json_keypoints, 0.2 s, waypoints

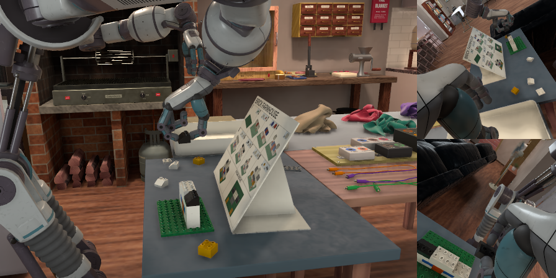R 327 -243 970, -2 1 -100, -97 24 2, 13, tips 25 34 133, 26 80 136, 9 55 79. L 580 296 1106, 0 1 -100, -1 100 1, 46, tips 21 -25 153, 33 -91 155, 9 -91 154. Base. Camera -4 -1130 1224, 40 88 -26, 91 -42 -2
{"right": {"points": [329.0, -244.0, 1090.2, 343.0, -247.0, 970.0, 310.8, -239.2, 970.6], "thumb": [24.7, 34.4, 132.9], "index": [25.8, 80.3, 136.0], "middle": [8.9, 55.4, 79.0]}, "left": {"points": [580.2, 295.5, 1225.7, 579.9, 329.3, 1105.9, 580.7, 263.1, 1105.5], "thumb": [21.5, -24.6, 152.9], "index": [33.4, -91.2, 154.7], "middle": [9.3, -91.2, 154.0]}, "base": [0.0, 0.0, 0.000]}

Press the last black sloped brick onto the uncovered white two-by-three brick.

{"right": {"points": [329.4, -243.5, 1038.2, 337.2, -244.5, 918.1, 317.7, -239.8, 918.5], "thumb": [25.0, 46.2, 128.3], "index": [28.8, 64.4, 128.0], "middle": [9.0, 55.5, 79.0]}, "left": {"points": [581.2, 296.4, 1226.5, 581.0, 330.0, 1106.7, 581.7, 264.0, 1106.4], "thumb": [21.7, -24.7, 153.0], "middle": [9.3, -91.0, 154.0]}, "base": [0.1, 0.1, 0.000]}
